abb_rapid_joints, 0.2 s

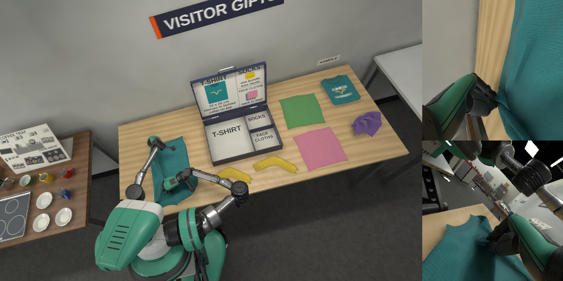R joints 74 65 -77 121 134 -45 -82, 378 -39 833, 0 50 -87, -25 84 48, 0, tips 13 37 125, 22 49 125, 4 51 126, -12 48 122, -28 49 109. L joints 98 -23 -104 11 55 -69 19, 724 21 830, 1 64 -77, -98 17 13, 0, tips 14 -40 124, 21 -52 126, 4 -43 124, -13 -47 121, -27 -49 109. Torso joints 160. Base. Camera -146 -447 2270, 48 4 -87, -21 -97 -16
T_ROB_R: MoveAbsJ [73.8,64.7,-77.4,120.8,134.1,-45.4,-82.1], vmax, fine, tool0;
T_ROB_R: g_MoveTo 0.0;
T_ROB_R: Set_thumb [13.2,37.5,125.2];
T_ROB_R: Set_index [21.7,48.9,125.2];
T_ROB_R: Set_middle [3.6,50.5,125.6];
T_ROB_R: Set_ring [-12.2,47.7,121.9];
T_ROB_R: Set_little [-28.0,48.9,108.7];
T_ROB_L: MoveAbsJ [98.5,-22.6,-103.9,11.0,55.2,-69.1,19.3], vmax, fine, tool0;
T_ROB_L: g_MoveTo 0.0;
T_ROB_L: Set_thumb [13.9,-40.4,123.8];
T_ROB_L: Set_index [21.0,-52.1,126.2];
T_ROB_L: Set_middle [4.2,-43.3,123.6];
T_ROB_L: Set_ring [-12.5,-47.0,121.2];
T_ROB_L: Set_little [-27.2,-49.0,109.3];
Set_torso [159.6];
Set_base [0.0,0.0,0.0];

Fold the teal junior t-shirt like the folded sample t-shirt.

T_ROB_R: MoveAbsJ [73.8,64.9,-77.4,121.0,134.1,-45.4,-82.1], vmax, fine, tool0;
T_ROB_R: Set_thumb [19.2,72.5,109.2];
T_ROB_R: Set_index [18.7,30.9,117.2];
T_ROB_R: Set_middle [4.6,41.5,121.6];
T_ROB_R: Set_ring [-12.1,47.0,121.5];
T_ROB_R: Set_little [-27.9,49.4,109.2];
T_ROB_L: MoveAbsJ [98.5,-22.6,-103.9,11.0,55.2,-69.0,19.3], vmax, fine, tool0;
T_ROB_L: Set_thumb [18.9,-68.4,110.8];
T_ROB_L: Set_index [18.6,-32.1,116.8];
T_ROB_L: Set_middle [5.2,-39.3,120.6];
T_ROB_L: Set_ring [-12.5,-47.4,121.2];
T_ROB_L: Set_little [-27.1,-49.7,109.3];
Set_base [0.1,0.0,0.0];
